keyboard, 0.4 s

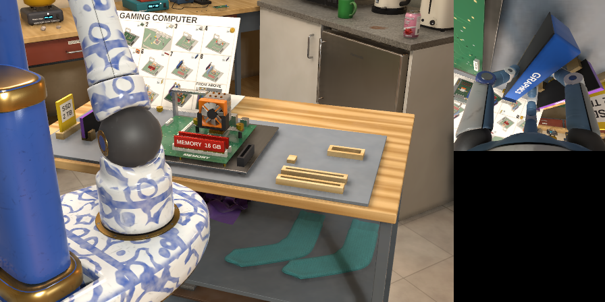R -294 568 1433, 11 95 30, -94 0 34, 43, tips 0 -26 148, 25 19 149, -23 20 149. Base. Camera 638, -1 43 90, 100 2 0

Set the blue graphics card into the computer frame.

> d2 r20 s1 x15 index 1 0 0
